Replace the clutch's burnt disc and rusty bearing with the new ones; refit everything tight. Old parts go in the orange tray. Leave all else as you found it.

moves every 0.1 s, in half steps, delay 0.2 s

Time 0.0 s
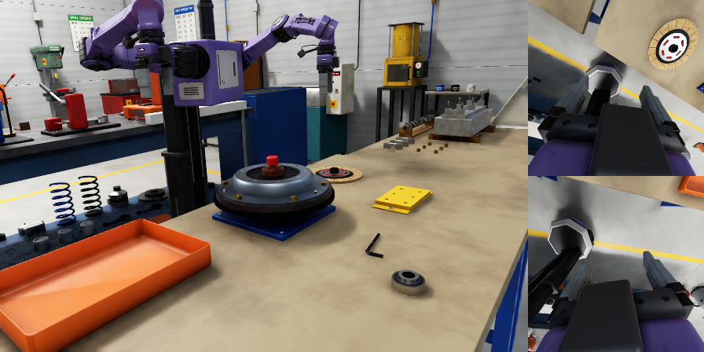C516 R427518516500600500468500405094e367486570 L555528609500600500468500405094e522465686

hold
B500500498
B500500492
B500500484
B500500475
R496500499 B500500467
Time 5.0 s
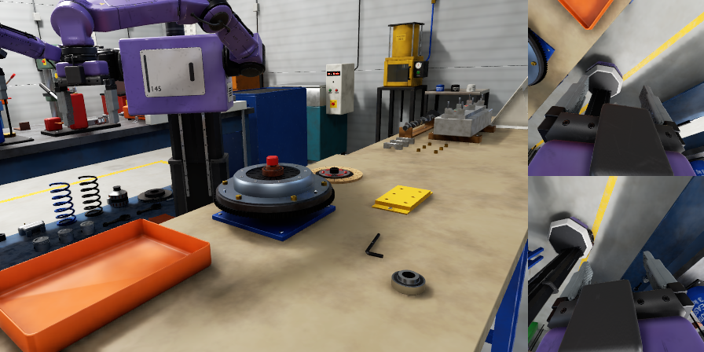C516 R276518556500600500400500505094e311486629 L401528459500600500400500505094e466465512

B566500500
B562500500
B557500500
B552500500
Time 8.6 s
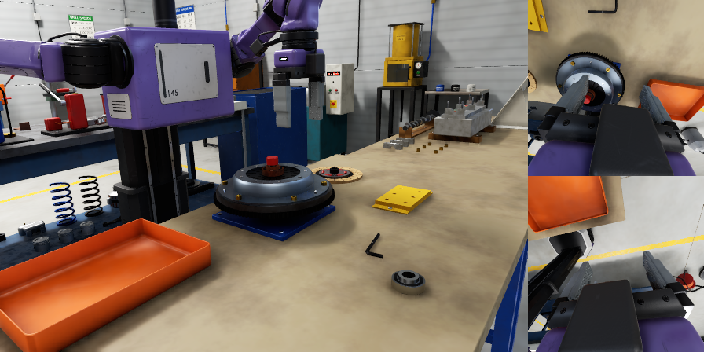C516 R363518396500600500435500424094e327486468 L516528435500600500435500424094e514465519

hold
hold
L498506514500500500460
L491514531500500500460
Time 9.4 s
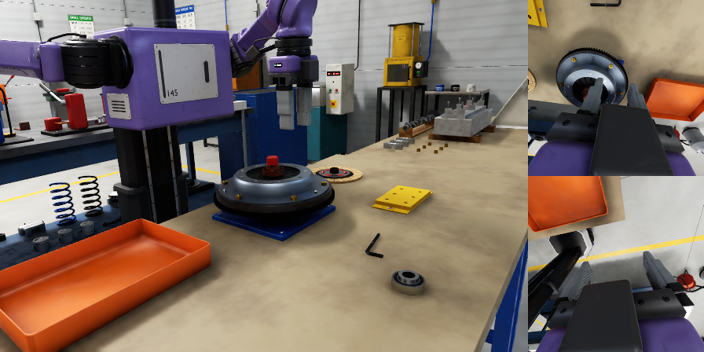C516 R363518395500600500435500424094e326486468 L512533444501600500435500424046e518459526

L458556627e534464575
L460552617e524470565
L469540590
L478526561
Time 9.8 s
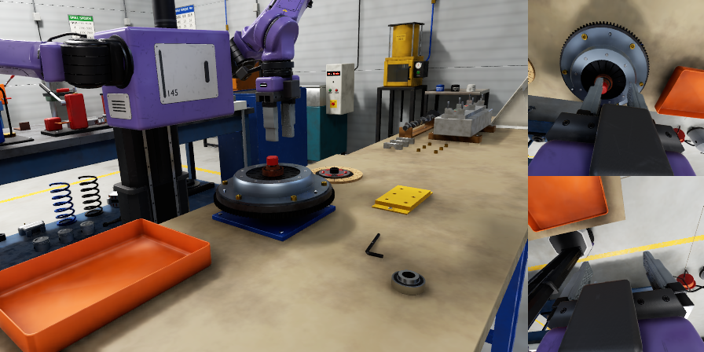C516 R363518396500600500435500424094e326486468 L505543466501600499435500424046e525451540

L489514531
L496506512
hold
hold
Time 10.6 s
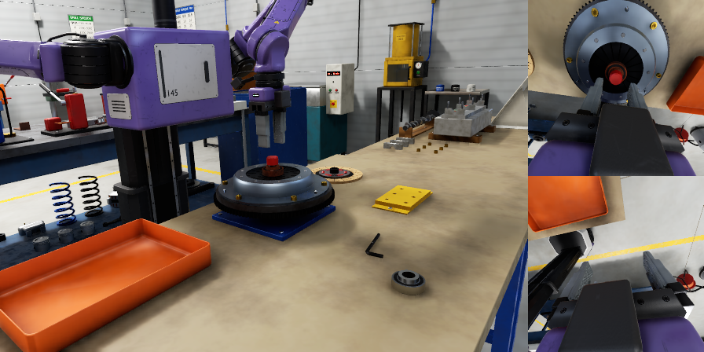C516 R363518396500600500435500424094e326486468 L502546474500600500435500424046e525449544

L500546502
L500534500e506518487
L500526500
L500514500
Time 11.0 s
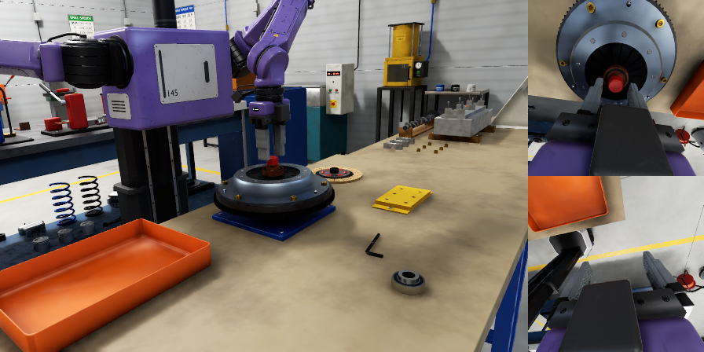C516 R363518396500600500435500424094e326486468 L502555475500600500435500424046e525452540

L500506500500500500460
L500502500500500500460
L500500500500500500466
L500500500
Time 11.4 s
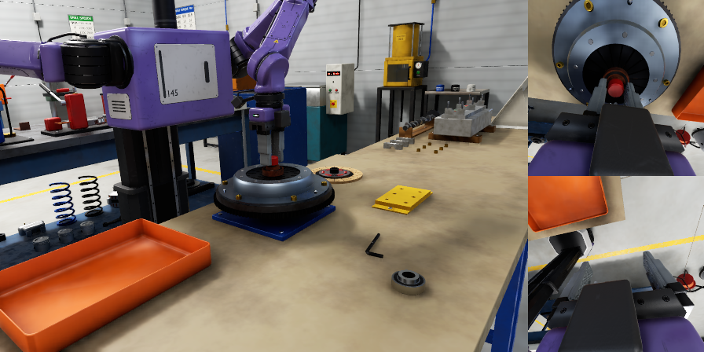C516 R363518396500600500435500424094e326486468 L502557475500600500435500424027e526454539

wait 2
L500496500
L500490500
L500480500
L500468500
L500460500
L500466500
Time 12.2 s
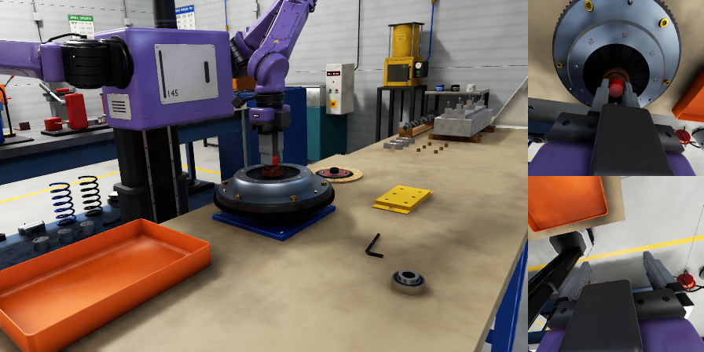C516 R363518395500600500435500424094e326486468 L502557475500600500435500424027e526454539

L502466502
L509464506
L529478523e518496536
L552496541e532504550
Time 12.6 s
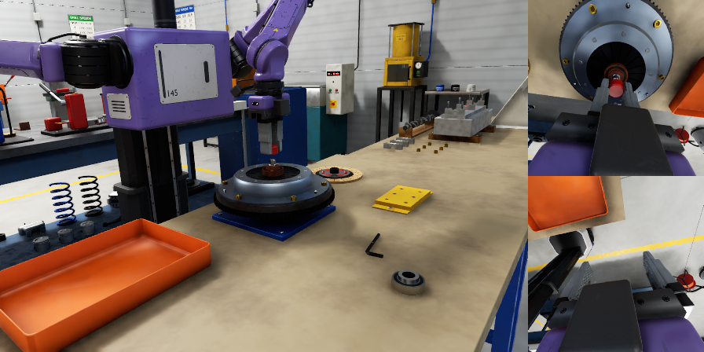C516 R363518396500600500435500424094e326486468 L502549475500600500435500424027e525450543

L582516566e547512573
R504500503500500500478 L606524583e550516591
R513504504 L620526593e550522604
R529510507500498500500 L624528596e543526609
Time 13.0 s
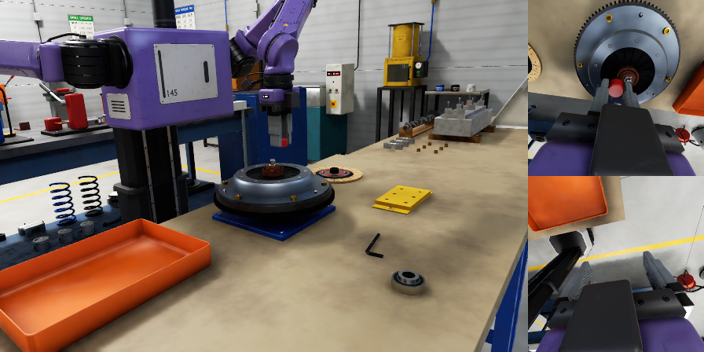C516 R363518396500600500435500424094e326486468 L513549483500600500435500424027e533451555

R559522514500496500500 L618534595e538536602
R590534521500494500500 L609546587
R617544526500492500500 L588574569
R633550530500492500500 L565602549e529554519
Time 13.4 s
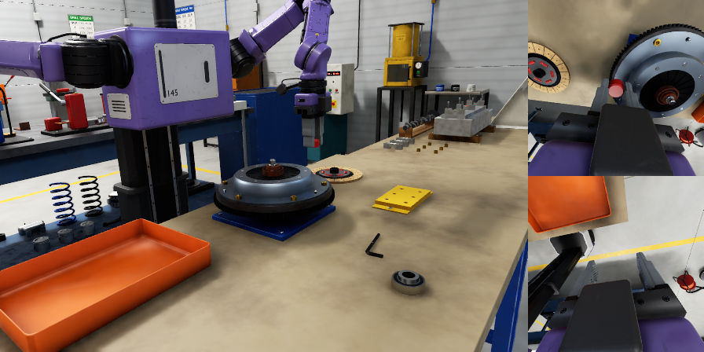C516 R368520397500600500436500423072e327486467 L532553498500600499435499424027e539455570

R639554531500492500500 L539624531e531562487
R641556532500492500500 L524626516e527562470
R643556532500490498500 L513604508
R646556537500490498500 L507572505
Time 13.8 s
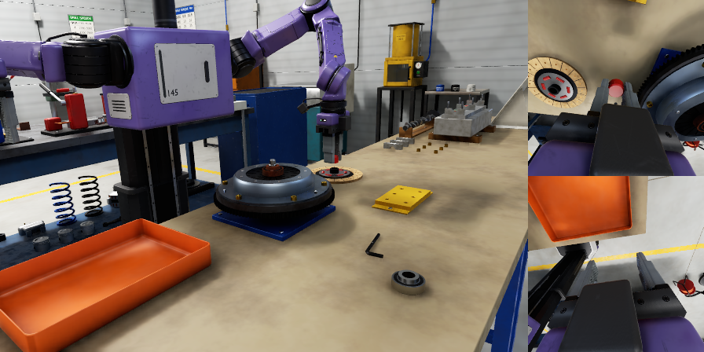C516 R393529403499600500440499420072e330487454 L545572508500600500435500424027e545468574

R660554549500490498500 L504538503
R674552566500488498500
R686546588500486498500
R687536604500486498500
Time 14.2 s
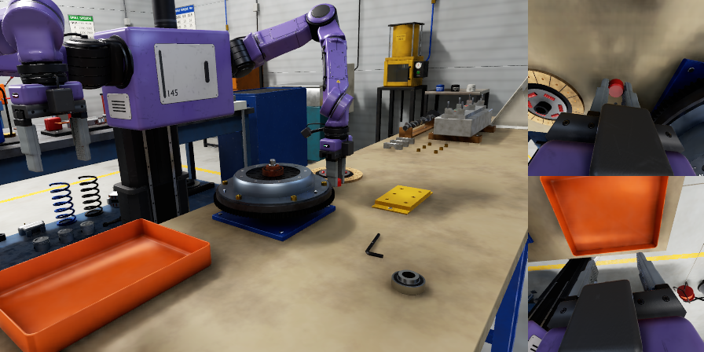C516 R416538408499600500444500417072e339489438 L546584509500600500435500424027e547472571

R670524614500488498500
R647512614500490498500
R627504611498490498500e666530451
R620498609498490498500e669526472
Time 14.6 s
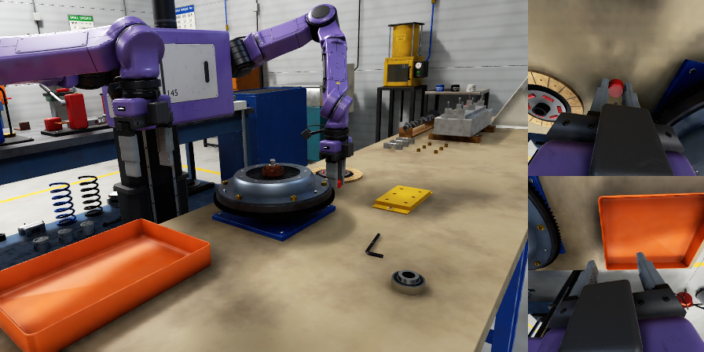C516 R449546426499600500451500413072e366497415 L546585509500600500435500424027e547472571

R616498609500490498500e670516490
R616498607500490498500e665506505
R616500605500490498500e659502521
R616498605500492498500e658498539
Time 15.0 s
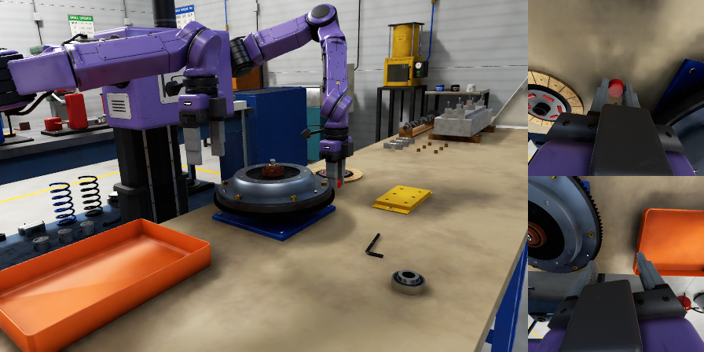C516 R471546445499600500457499410072e397502408 L546585509500600500435500424027e547472570

R609498601500492498500e642498548
R598498591500492498500e623504555
R576500569
R551500547500496498500
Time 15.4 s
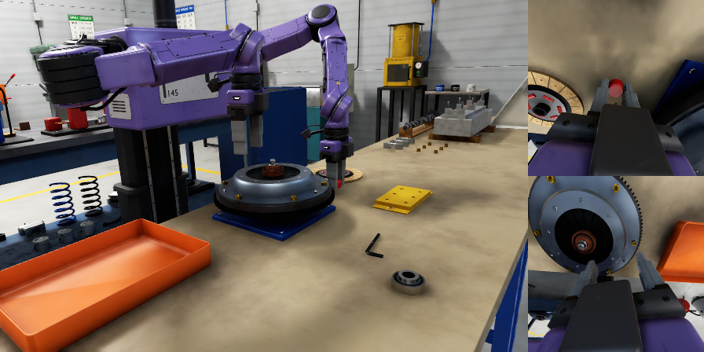C516 R494546466499600500462499407072e431502416 L546585509500600500435500424027e547472571

R527500523
hold
hold
hold
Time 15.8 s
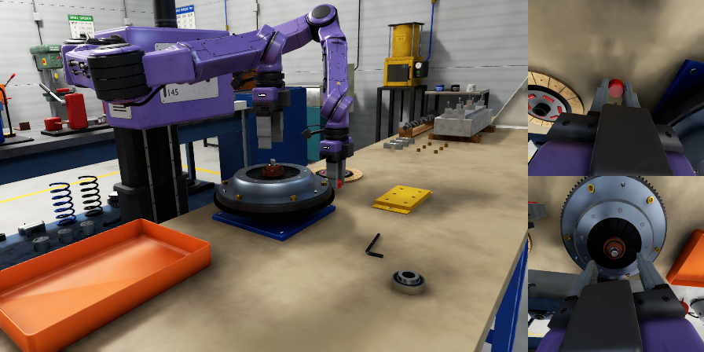C516 R502546474499600500465499406072e438501421 L546585510500600500435500424027e547472570

hold
L500504500
L500510500
L500520498
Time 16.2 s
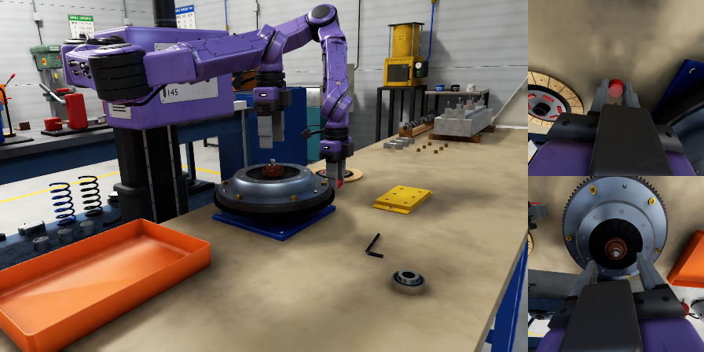C516 R503546474500600500465500406072e439501421 L546585509500600500435500424027e547472570

L500526498
L500524500
L500518500
hold
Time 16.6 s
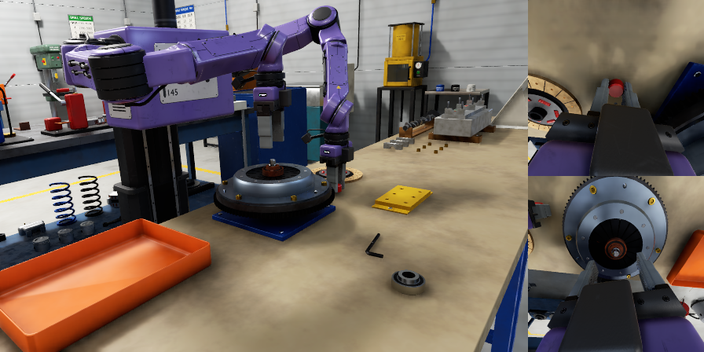C516 R502546474500600500465500406072e439501421 L546588509500600500435500424027e547474569

L500504500
hold
hold
R498536502 L500500500500500500519
R495570503e493548503 L500498500
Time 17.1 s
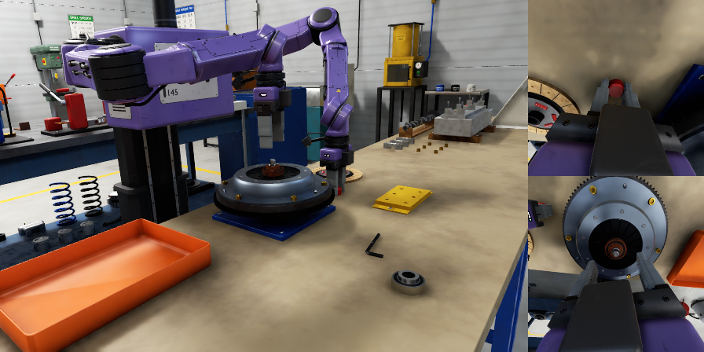C516 R502546474500600500465500406072e439501421 L547590509500600500435500424027e547475568

R493588503e489564504 L500492500
R496578501e487558504 L500478500
R498556502e491540505 L500446502e495476532
R500536502 L501420506
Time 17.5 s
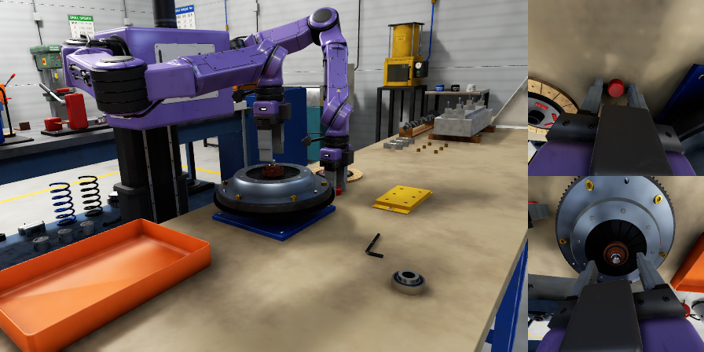C516 R502557475500600500465500406072e437511422 L547589509500600500435500424046e547474568

R500516502 L505414517
R500506502500500500460 L513422533
R500502500500500500460 L521416554e481474592
R500500500500500500460 L529402570e471478615
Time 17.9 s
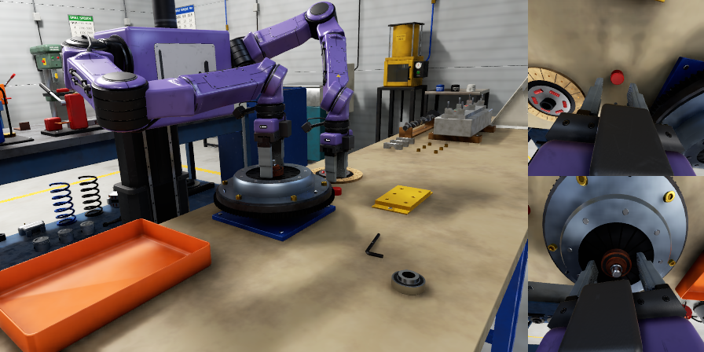C516 R502564475500600500465500406072e437514422 L547576511500600500435500424046e545467578

R500500500500500500490 L535386583e460486631
R500500500500500500490 L536380585e452496630
R500500500500500500490 L533384583e450508617
L528396574502500502500e457528600
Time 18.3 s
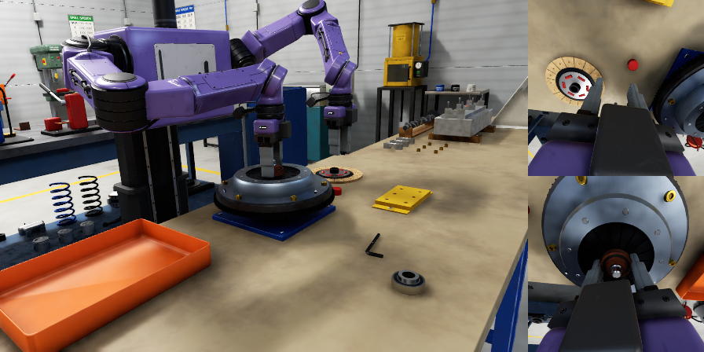C516 R502564475500600500465500406051e437514422 L553558524500600499435500424046e538465600

L523420557e471540574
L516446539e486542548
L511472522e496526522
hold
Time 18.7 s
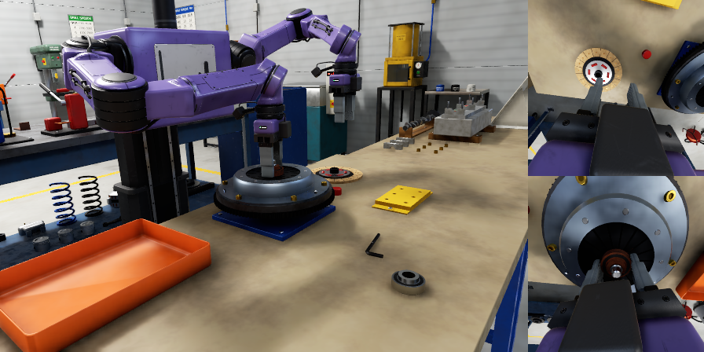C516 R502564475500600500465500406051e437514422 L557540536500600499435499424046e532471616

hold
hold
R500494500500496500500
R500490500500490500500
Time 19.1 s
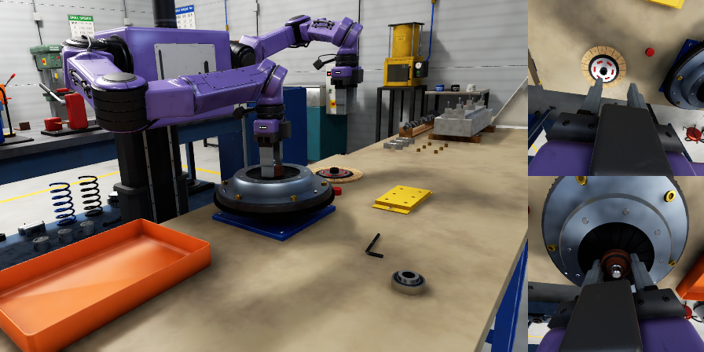C516 R502564475500600500465500406051e437514422 L558538538499600500435499424046e532473617

R500488500500468500500
R500486500500442498500e498510502
R500484500500410498500e497522506
R500484500500386498500e497528508
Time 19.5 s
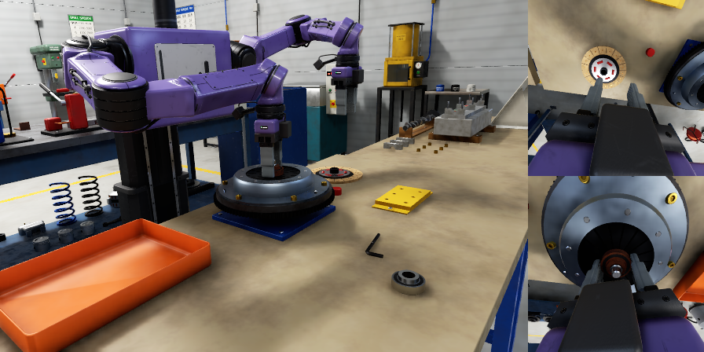C516 R502564475499600500475500403051e437514422 L559538537499600500435499424046e532473617

R500484500500370498500e498528510
R500484500500366498500e500528512
R502484500498364498500e500530514 L498500502
R502484500498364500500e501530516
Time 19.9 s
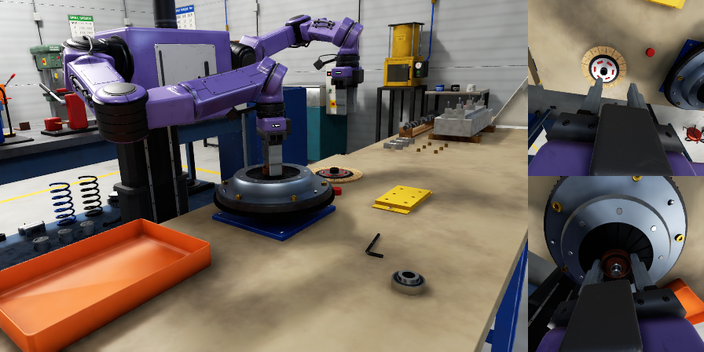C516 R502563474500600501544501410051e436520424 L559538538499600500435500424046e532473617

R500484500498368500500e501528516
R500484500500380500500e502526514
R500486500500414498500
R500486502500454498500
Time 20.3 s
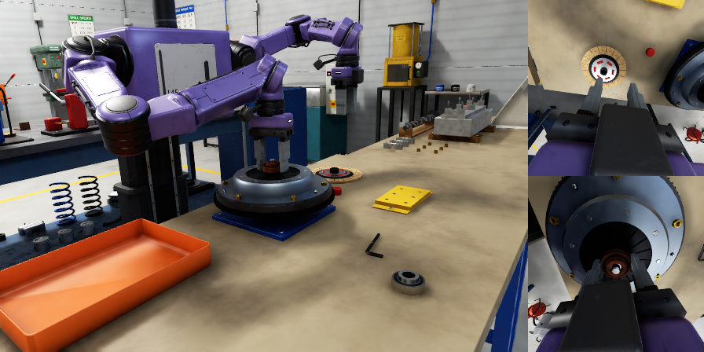C516 R502561474500600500596500471051e436526427 L558538538499600500435500424046e532473617

R500486502500512498500
R500484502500562500500e504470487
R498482502500604500500e505456481
R498482502500626500500e507450481
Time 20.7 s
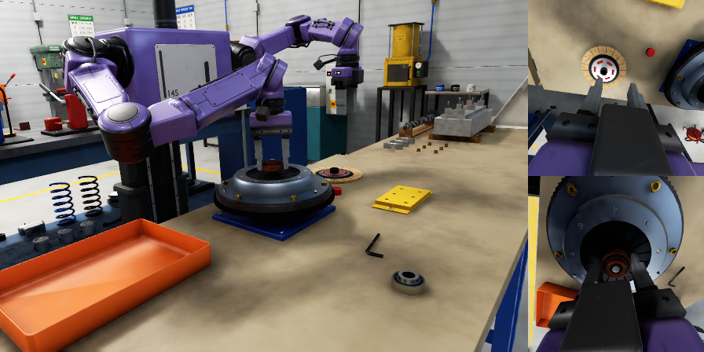C516 R502561474500600500600500496051e435527428 L559538537499600500435500424046e532473617

R499482504500636500500e506446479
R500482502500636500500e505446481
R500484502500636500500e505446483
R498484502500634500500e505446485
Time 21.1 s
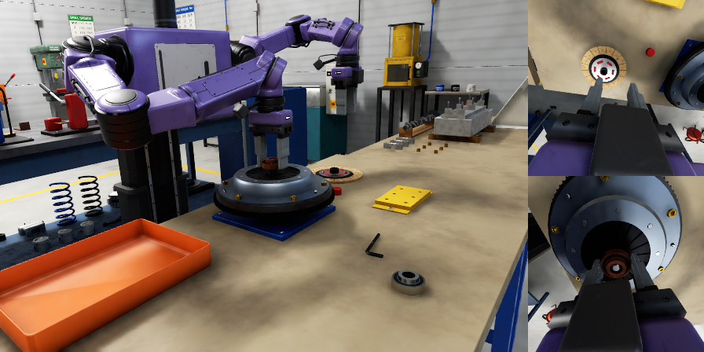C516 R502559474500600500573500432051e436520424 L558538538499600500435500424046e532473617

R500486502500622500500e504452488
R498486502502604500500e502458490
R498478500502574500500e501462492
R495466495500546500500e499462492
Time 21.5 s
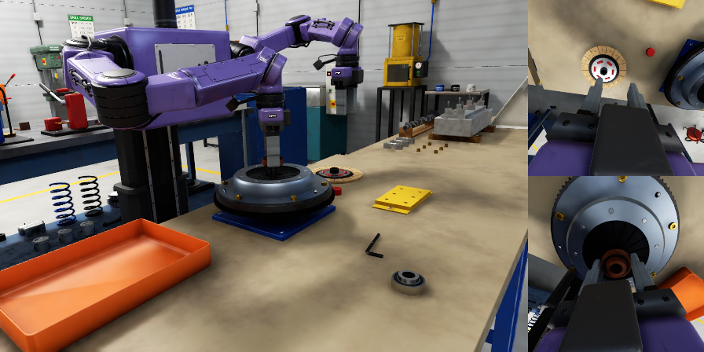C516 R502557475500600500492500400051e437509422 L558538538499600500435500424046e532472617

R475450478e475462478
R452446458e449468465
R438468445
R433500440
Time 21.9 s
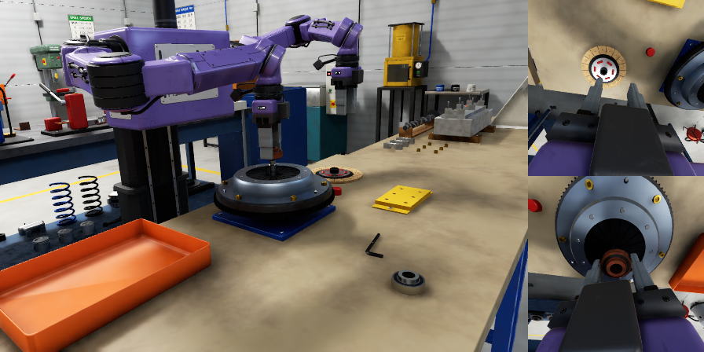C516 R500550473500600500465500406051e434503418 L559538538499600500435499424046e532473617

R422530430e401522463
R411544416e376532465
R400550406e357532472
R393552401500500502500e346524484
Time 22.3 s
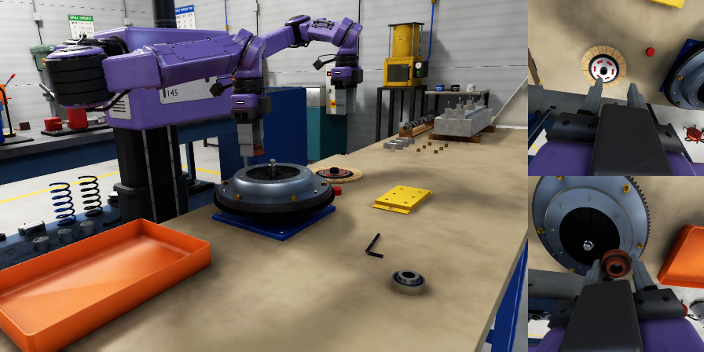C516 R487551461501600500465500406051e416505411 L558538538499600500435499424046e532473617

R389554400e340512498
R389554400e342502512
R391554403
R395552403
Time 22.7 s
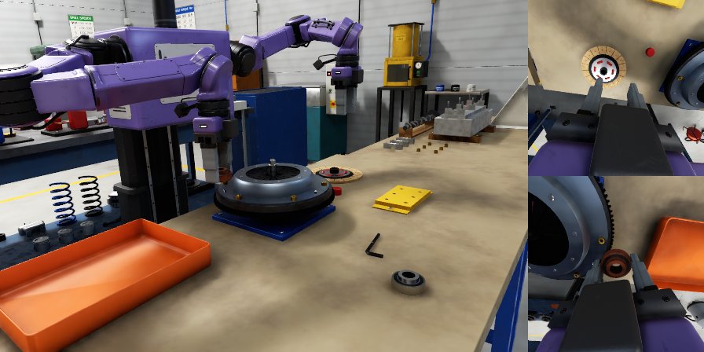C516 R468560444501600500465501406051e388508410 L558538538499600500435499424046e532473617

R400550408
R409544416500500500500
R430534435
R453520456
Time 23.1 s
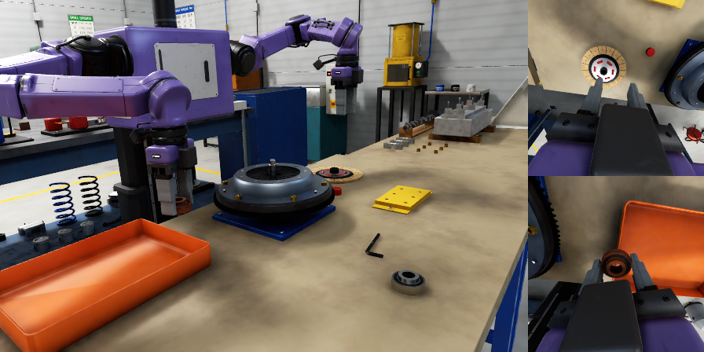C516 R449570426500600500465500406051e365502416 L558538538499600500435499424046e532473617

R475510478
hold
hold
hold
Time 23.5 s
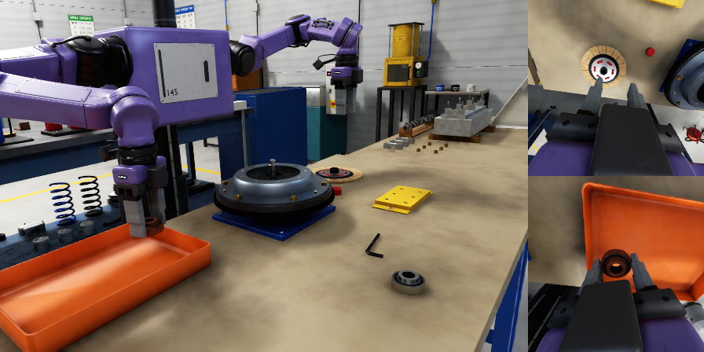C516 R441574419500600500465501406051e359499419 L558538538499600500435500424046e532472617

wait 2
R494508509
R489520514
R489546514
R495566507
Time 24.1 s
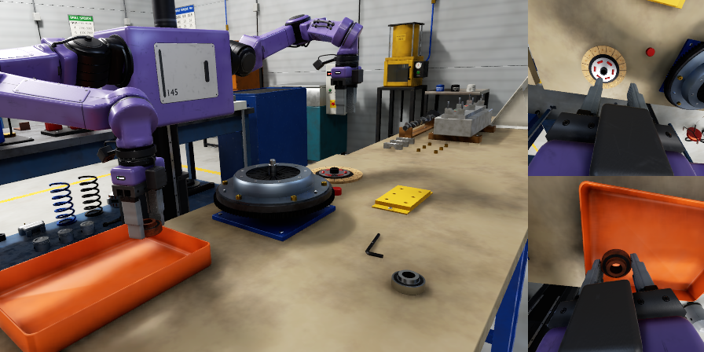C516 R441574419500600500465500406051e359499419 L558538538499600500435500424046e532472617

R497568504
R500554500
R500534500
R500518500
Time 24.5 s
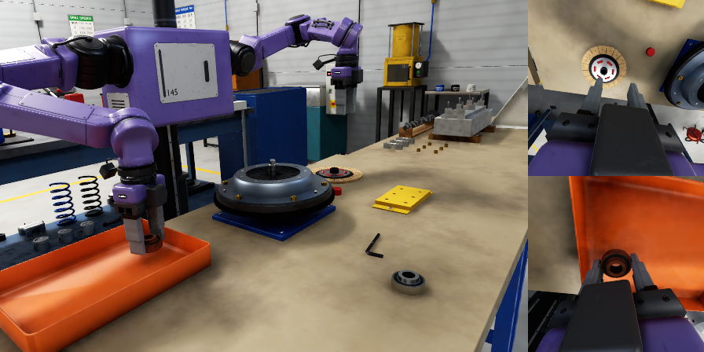C516 R440585421500600501465500406051e361502418 L558538538499600500435500424046e532472617

R498508502
hold
R500500500
hold
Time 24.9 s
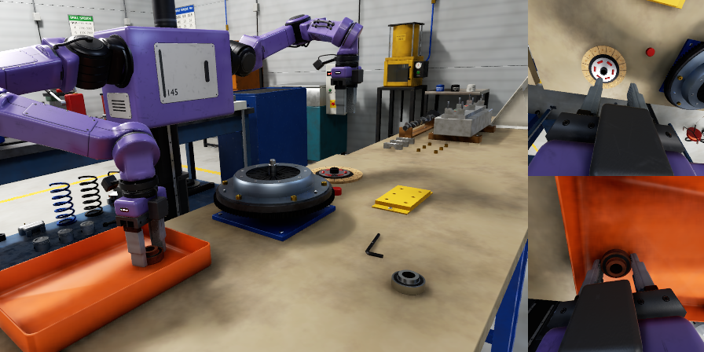C516 R440589421500600500465500406051e362503418 L558538538499600500435500424046e532472617

hold
R500500500500500500515 L494504485500500500476e506496491
L487508467500498500500e515488472
R500494500 L476518435500496500500e524464439
R500482498 L465526405500496500500e530442404
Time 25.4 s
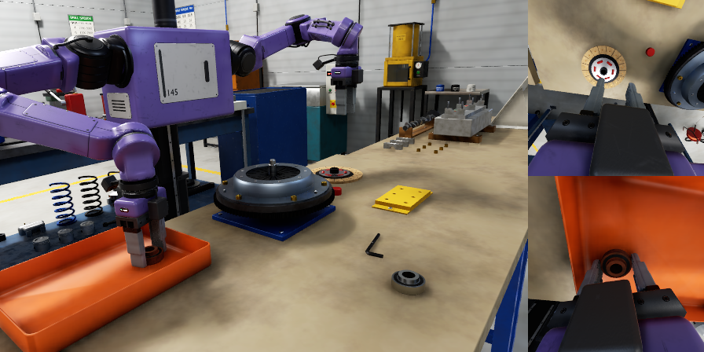C516 R440589421500600500465500406066e362503418 L558538537500600500435500424025e533472616

R500450500 L454534377500494500500e530428367
R502416502 L448538362498494500500
R506392511500502500500 L445540357498494500500
R512388524500504500500 L443542357498494500500e511480340
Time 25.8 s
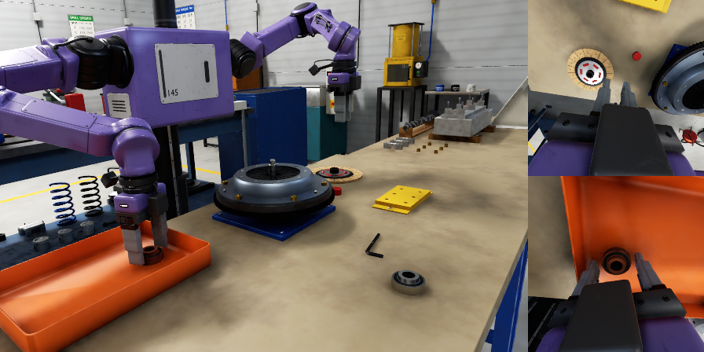C516 R440584421500600500465500406066e360501419 L552543519500600501438501422022e539460593

R523394544500506500500 L443542357498494500500e502498342
R532408560500508500460 L445544357496492499500e493512349
R547438585502510502460 L447548359496492499500e486524356
R557468605502512502460e590536458 L451550370
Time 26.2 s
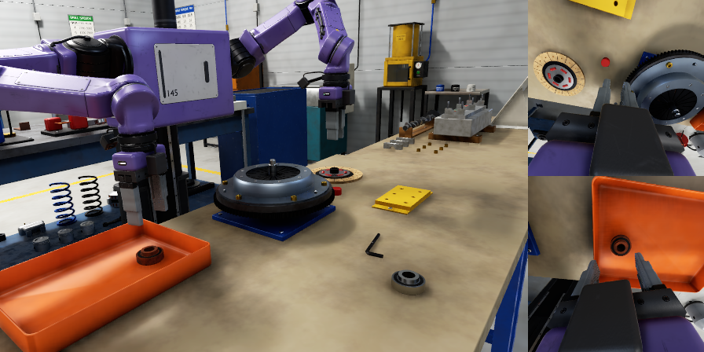C516 R442566425501600500463500407066e359498419 L543550497500600501440501420022e540457571

R569488623502514500489e619552457 L462542398498496502500
R573496632500514500500 L475528433
R574498638500514500500 L490512466
R574500638500514500500e674532489
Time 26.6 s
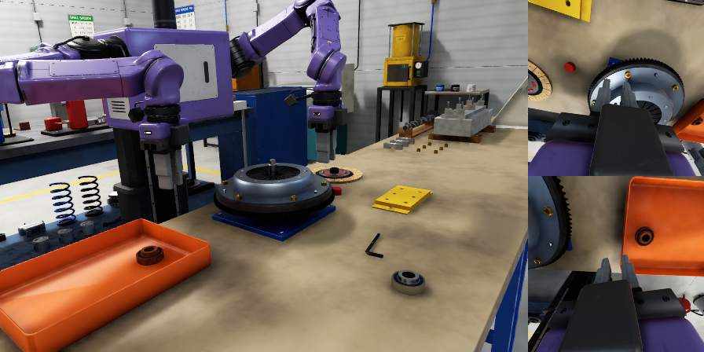C516 R451558442500600500456500410022e373503413 L534559474500600501443501418022e537463547

R571508634500514500500e673526507 L500500498
R566516625500514498500e657522520
R551516596500510498500e621514526 L500500500
R536510565502508498500e579508523
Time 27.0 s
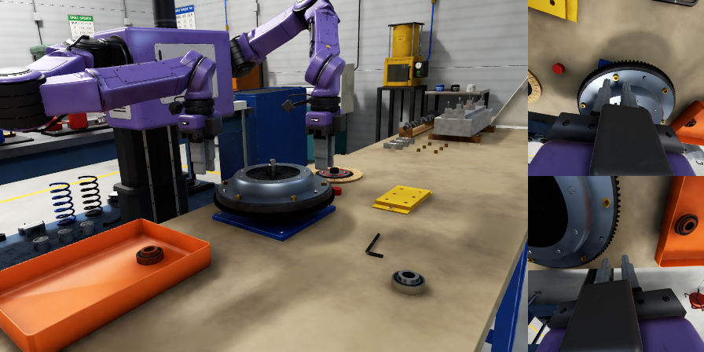C516 R465558466499600499449499414022e403510410 L532560469499600500444500417022e536465542

R517504531
R506500511
hold
R500500500
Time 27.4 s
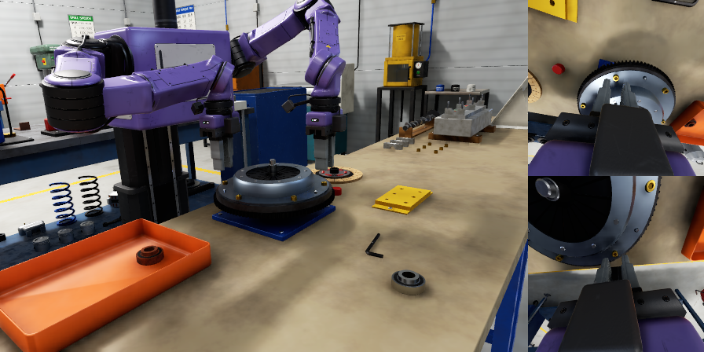C516 R472561480500600500444500417022e421512414 L532560469499600500444500417022e536465543

hold
hold
hold
R500528500 L500528500500498498500
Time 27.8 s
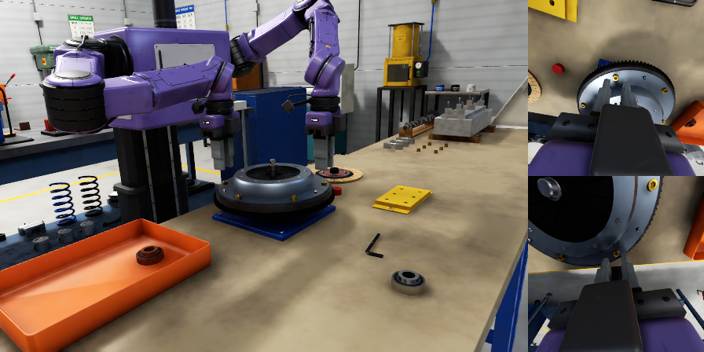C516 R472561480500600500444500417022e421512414 L532560469499600500444500417022e536465543

R500554500e490538509 L500556500
R500560498e487542508 L500562502
R500544498e490532509 L500544500
R500522500
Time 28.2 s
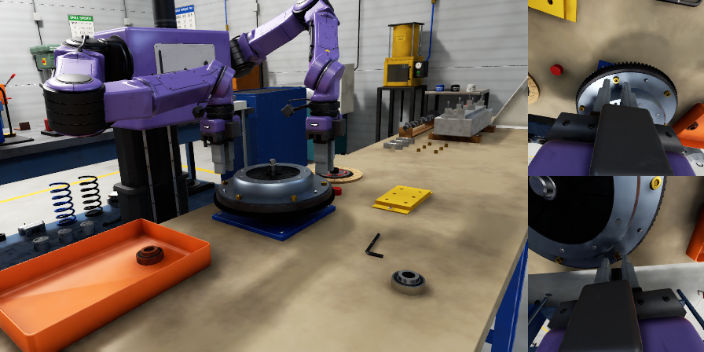C516 R472565480500600500444500417022e420514414 L532565469500600500444500417022e536466541

R500508502498500500478 L500506500498500500478
hold
hold
L500500500
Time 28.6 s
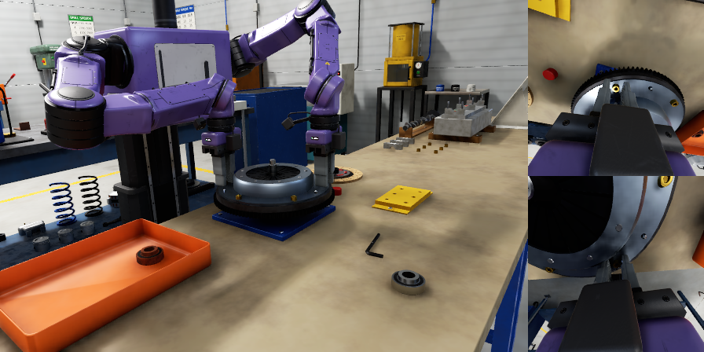C516 R472571480500600500444500417020e419519415 L532570469500600500444500417022e536469539

hold
hold
R500498500500492500500 L500500500500492500500
R502498500500452500500e496510501 L500500500500454500500
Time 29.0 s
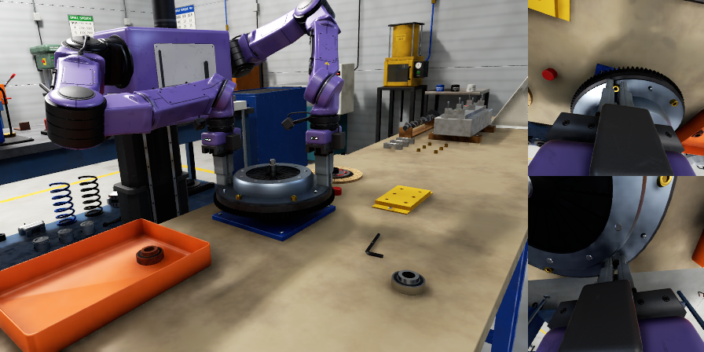C516 R472571480500600500444500417011e419518415 L532570469500600500444500417011e536469539

R502498500500408500500 L500500500500410500500
R502498500500378500500e493526507 L500500500500378500500e467468476
R502498500500376500500 L500500500500376500500
R502500500500412500500 L500500500500412500500
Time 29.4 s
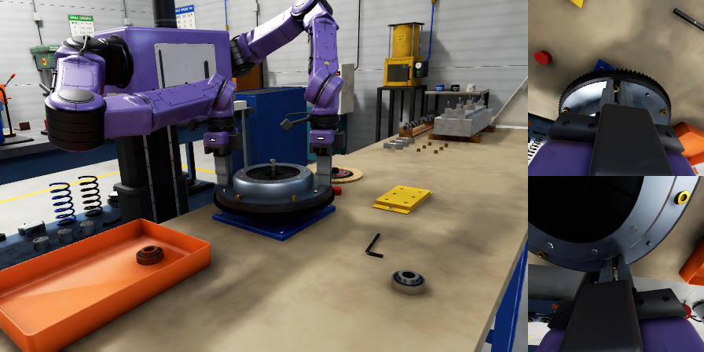C516 R472571480500600499486499401011e418521416 L532570469500600500486500401011e532465537

R502500500500456500510 L500500500500456500510
R502500500500488500504 L500500500500488500504
R500500500500506500500e498506502 L500500500500506500500
R500500502500546500500e498498498 L500500500500548500500e518516513
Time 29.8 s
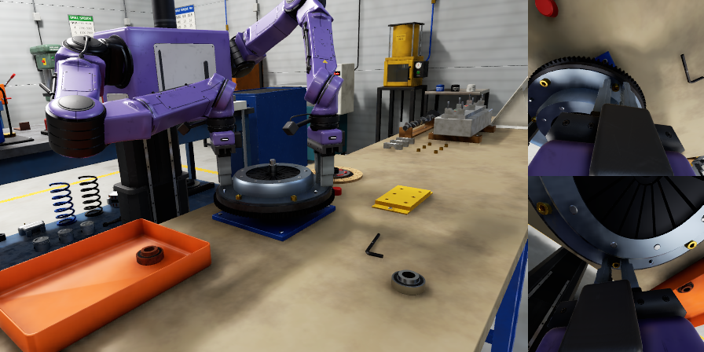C516 R472571480500600499524499403021e418522417 L532570469500600500525500403021e529462534

R498498502500584500500 L500500500500584500500
R500498500500576500500e503486494 L502500500500576500500
L502500500
L500500500500512500500
